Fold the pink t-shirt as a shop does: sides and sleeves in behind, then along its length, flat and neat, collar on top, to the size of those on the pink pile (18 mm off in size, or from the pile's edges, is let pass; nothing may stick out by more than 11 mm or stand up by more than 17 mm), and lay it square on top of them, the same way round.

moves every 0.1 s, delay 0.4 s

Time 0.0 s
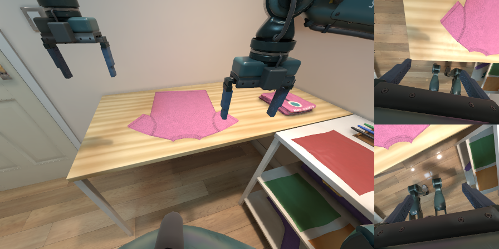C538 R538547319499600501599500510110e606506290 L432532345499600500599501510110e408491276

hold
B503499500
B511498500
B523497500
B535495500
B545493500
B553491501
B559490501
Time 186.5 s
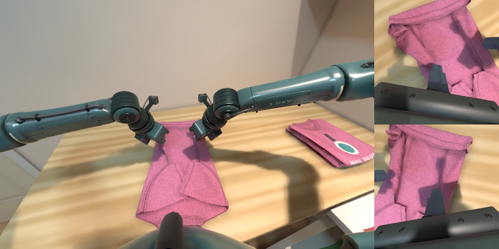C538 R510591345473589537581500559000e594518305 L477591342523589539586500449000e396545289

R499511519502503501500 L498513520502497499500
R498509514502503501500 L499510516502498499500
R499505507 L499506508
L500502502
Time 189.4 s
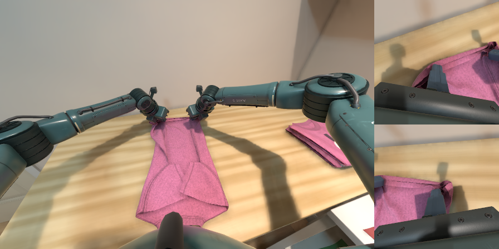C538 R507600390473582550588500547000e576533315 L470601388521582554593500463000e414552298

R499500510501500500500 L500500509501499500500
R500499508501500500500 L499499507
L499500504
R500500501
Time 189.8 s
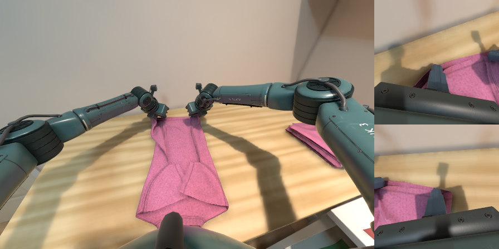C538 R507599396473581552589501546000e573536315 L470601394522581555593500464000e418553300

L500500500
hold
hold
hold
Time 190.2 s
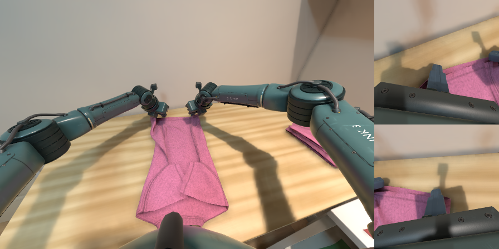C538 R507599399472580553589500546000e570537316 L470601397521580556593500464000e421553301

R500495500 L500492500
R500489499 L500484500500500500510
R500484498e502488499 L500478500499499500508
R501482496499501499500 L500477500499499500511
R501481491498503498500 L499479499499498500500
R501480484497504499510 L497482498499498501509e498487501
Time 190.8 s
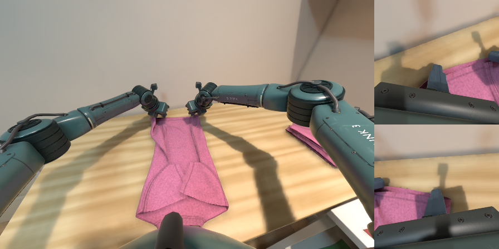C538 R507599399472580553589500546000e570537316 L470600397521580556593500465000e421552301

R501480475496505499507 L496485497499498501500e496488499
R502481466496506498500 L495486495499497500507e494490499
R501483460496506498500 L494488494499497500500
R502488458495506498505 L493491493499497500505
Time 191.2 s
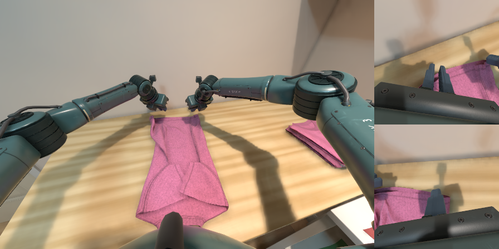C538 R507591397474581553590500544000e571531315 L469591397520581556594500466011e420548302

R501493459494507498500 L494494494500497500500
R499498460493508499508 L494496495500498500504
R498501461493509499500e500486495 L494498496499498501500
R497501461492509499504 L496498496499498500503
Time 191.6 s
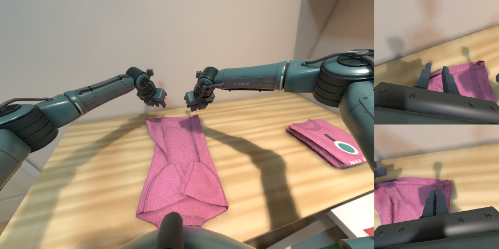C538 R507583384480584550593500537004e577521312 L467584395517582555595500470025e418543301

R495501460492509499500 L496498495500498500500
R493501460492509499503 L495498495500498500504
R493502460492509498500 L495499496499498500500
R492503460492510498504 L496499496499498500504
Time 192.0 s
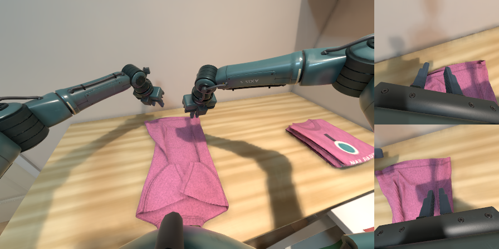C538 R508581368487588545596501527012e579515309 L465582393515582555596500473034e415542300

R492503460492510499500 L496499496
R493503460493509499503e490492499 L496499496500499500500
R494504461493508500500e491491498 L496500497499498500500
R494505462493508500500e492495500 L497500496499498501505
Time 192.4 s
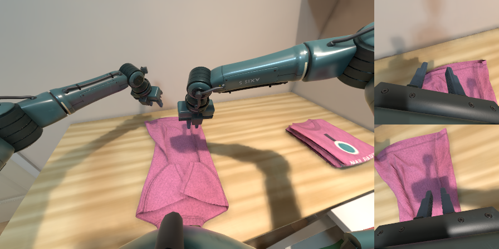C538 R505582349495594535599501512019e577511308 L463581391513582555597500477041e412542299

R494509463493507500500e492500502 L497501497
R495513464494507501504e492502502 L497501497499499500500
R495515465495507501500 L497502497
R495516468495506501500 L498501497500499500504
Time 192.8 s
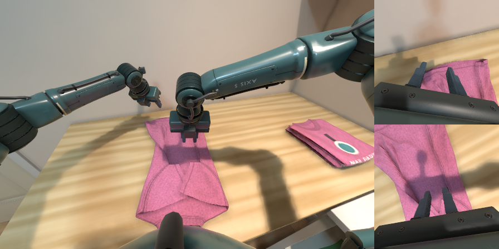C538 R502584332500597525600500499026e573507308 L461581389512583555598500479045e411541298

R495515472495505501500 L498501497500499500500
R496514476495505500503 L498502498499499500500
R497512480496504500500 L499501498499499500500
R497510485497503501500 L500501498
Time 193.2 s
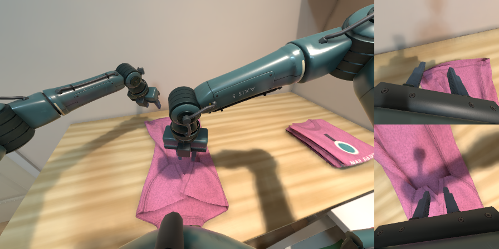C538 R500589316502599517599500488030e569508309 L460582387511583554598500481050e409541298

R499505492
hold
R500500500
hold
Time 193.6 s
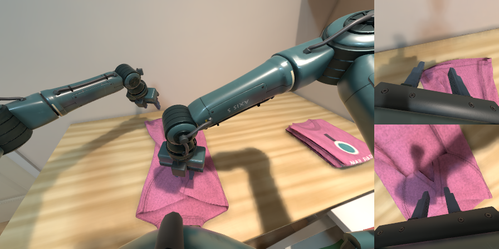C538 R498595305502599510598500480033e565510311 L459582386510584554598500482054e409541297

L499500500500499500500
L496503499500497500500
R500501500 L492506497500494500495
R500502500 L488510496500491500500
R500503500 L487513495500489500493
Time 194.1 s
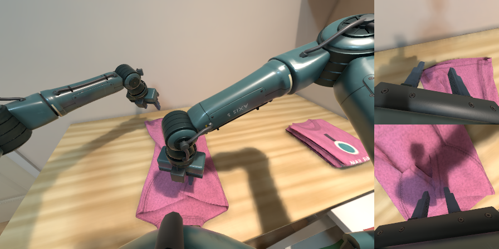C538 R498596303502600509598500479033e565511311 L459582386510584554598500482054e408541297

R500503500 L488516495500488500500
R500504500 L489516495500488500497
R500504500 L490517495499488500500
R500504500 L492518495499488500497
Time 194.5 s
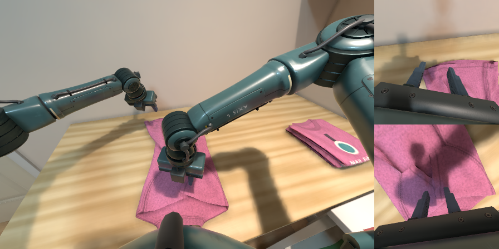C538 R498597303502600509598500479033e565511311 L455585385504584555600500493046e407542296

R500505500 L494520495500490500500
R500506500 L495520496500492501500e501504500
R500505500e496499500 L496518497500494501500
R500504500e496498500 L499513498500496500500
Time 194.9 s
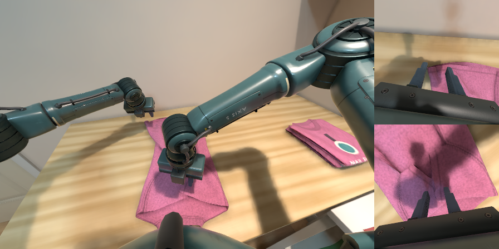C538 R498598303502600509598500479033e564512311 L451592383494584554599500511039e406545295

Re498499500 L500508498
hold
L500500500
hold
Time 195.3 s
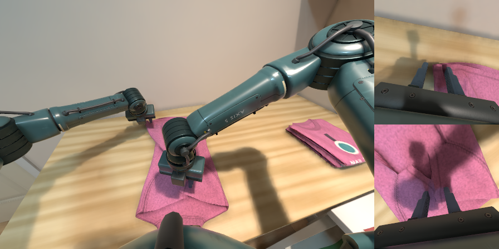C538 R498600303502600508598500479033e563513312 L449600381488584554598500522039e406547295

hold
L500501500
L500503500
L500504500
L500504500
L500503500
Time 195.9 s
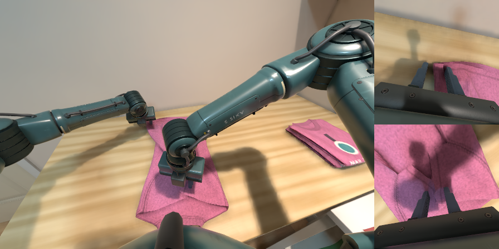C538 R498601303502600509598500479033e563513312 L449602381488584553597500522039e406548295

L500504500
hold
hold
hold
L501504500499500500494
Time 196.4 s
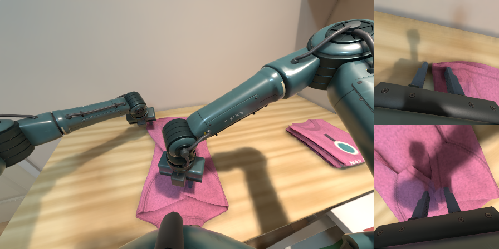C538 R498601303502600509598500479033e563513312 L449603381488583554597500522039e407549296

L502504500
L502504500499499501493
L502504500
L502505500500500500493
L503505500
L501504500499500501495
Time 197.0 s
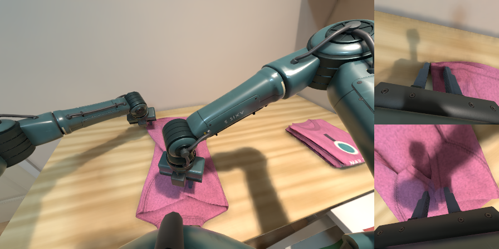C538 R498601303502600509598500479033e563513312 L450603381488584554597500522029e407549296

L502504501
L502505500499500500495
L502505500499500500500
L502504500499500500497
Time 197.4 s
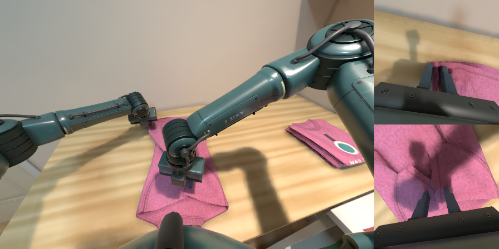C538 R498601303502600509598500479033e563513312 L451603381488583554597499523016e408549296

L503505501
L502505501499500501495
L503504500
hold
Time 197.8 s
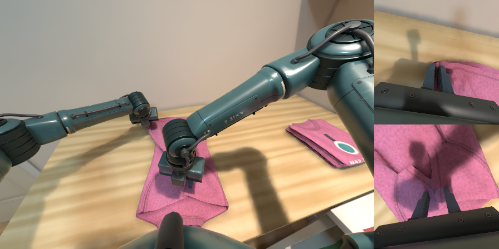C538 R498601303502600509598500479033e563513312 L452603382488583554597500523007e409549297

hold
L501505500
hold
hold
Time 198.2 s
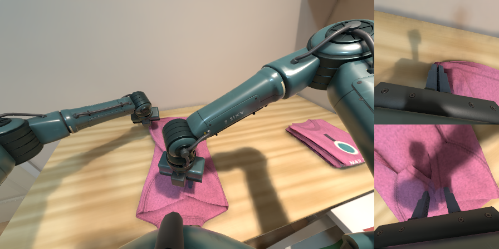C538 R498601303502600509598500479033e563513312 L453603382487584553597500523002e410549297

hold
R502501501500500499495
R503501501500500499491
R503501501
R503500500500500500495
R502500500
R502500500500500500494
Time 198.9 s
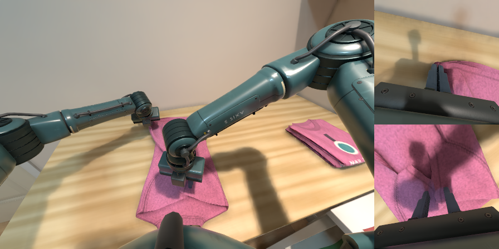C538 R498601303502600509598500479028e563513312 L453603382487583554597501523002e410549297

R502500500
R503500500500500500496
R503500499
R502501499500500500497
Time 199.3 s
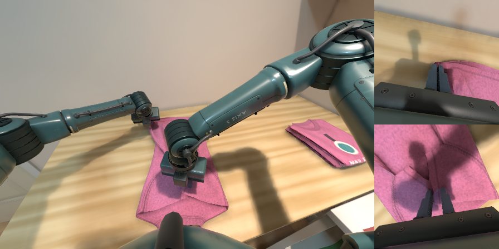C538 R500601303502600509598499479019e564513312 L453603382487583554597501523002e410549297

R502501500
R502500500
R503500500
hold
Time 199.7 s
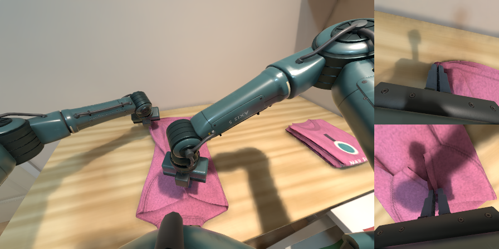C538 R501601303502600509598499479008e565512312 L453603382487583554597500523002e410549297

hold
R500500500
hold
hold
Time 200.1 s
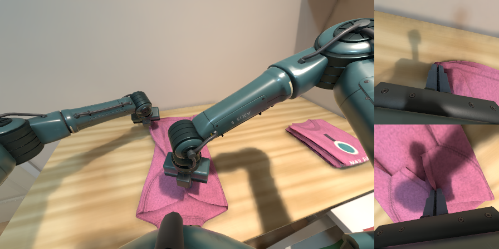C538 R502601303502600509598500479003e566512311 L453603382487583554597500523002e410549298

hold
R501497500500500502500 L501500501500501499500
R502493500499500503500 L502495502500503499500
R503489501499500504500 L502489504500504500500
R503486501499500504500 L503485505501504500500
R505484501499500505500 L505485506501504500500
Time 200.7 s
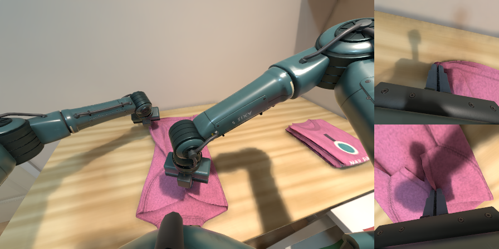C538 R502601303502600509598500479003e566512311 L453603382487583554597500523002e410549297

R507484500499500507500 L506486506501505500500
R510484500499500508500 L508488507501505500500
R511484501500500507500 L510491507501505500500
R513485502500500507500 L511492507501504500500
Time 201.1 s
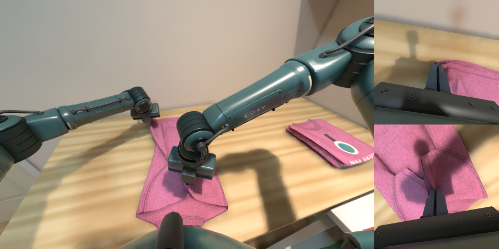C538 R503596303496600508598505479003e572511310 L454598383491583555599500517002e410548297

R514486502499500507500 L511493507501504500500
R515488501499500508500 L511495506501504500500
R515490501499500508500 L511498505501504500500
R516491502499500508500 L510500504501504500500
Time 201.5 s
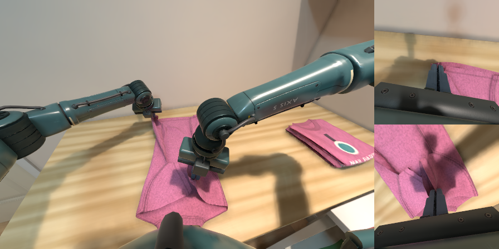C538 R508588303485599507597516479003e585510306 L458593386495583556599500510002e412546298

R516492502499500507500 L510501503500503500500
R516493502499500507500 L510502503500503500500
R517494502499500508500 L510503503501503500500
R518495502499500508500 L509505503501504500500
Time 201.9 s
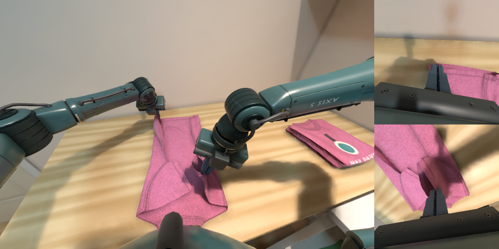C538 R514583304474596506594527479003e600513299 L463592389498582557600500505002e415546300

R518495501500500508500 L509506502501504500500
R517496502500500507500 L508507501
R516498502499500506500 L507506501500502500500
R513499502499500504500 L506506501500502500500e504500501
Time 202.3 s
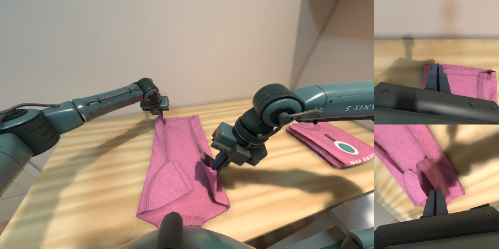C538 R522580305463593505590537479003e614519289 L467593390500582558600500500002e418546301

R510500501500500503500 L505505501500502500500e503499501
R505500500500500502500
hold
hold
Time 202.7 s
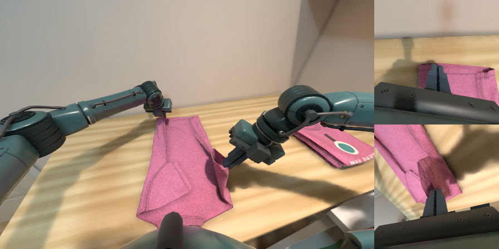C538 R529579306454589504586546478003e624526278 L470595391503581558600500496002e420548302

R500500500
L500501500
hold
L504500499501500500500
